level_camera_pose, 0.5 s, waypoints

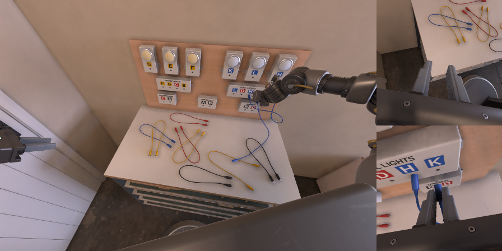R 385 513 612, 11 75 65, 99 0 -16, 11. L -477 410 264, 39 74 54, 82 0 -58, 25. Base. Head -13 50. Camera 747, 0 77 64, 100 0 0
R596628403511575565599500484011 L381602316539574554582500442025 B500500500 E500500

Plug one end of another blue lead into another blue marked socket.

R596628403511575565599500484000 L381603316
